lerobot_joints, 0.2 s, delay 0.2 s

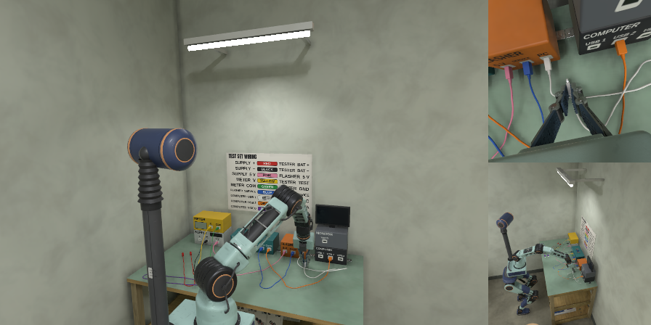R joints 37 53 32 81 -31 33 0, 693 -161 768, 37 2 -93, 6 -100 0, 8. Torso joints 234. Base. Camera -753 -421 1510, 92 37 -15, 37 -93 -3
{"j1.pos": 36.8, "j2.pos": 52.7, "j3.pos": 32.3, "j4.pos": 81.2, "j5.pos": -31.2, "j6.pos": 33.3, "j7.pos": 0.0, "grip.pos": 6, "t1.pos": 234.1, "forward.pos": 0.0, "left.pos": 0.0, "turn_left.pos": 0.0}

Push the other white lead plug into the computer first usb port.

{"j1.pos": 40.9, "j2.pos": 51.0, "j3.pos": 39.1, "j4.pos": 79.8, "j5.pos": -29.3, "j6.pos": 39.4, "j7.pos": -11.3, "grip.pos": 0, "t1.pos": 234.0, "forward.pos": 0.1, "left.pos": 0.0, "turn_left.pos": 0.0}
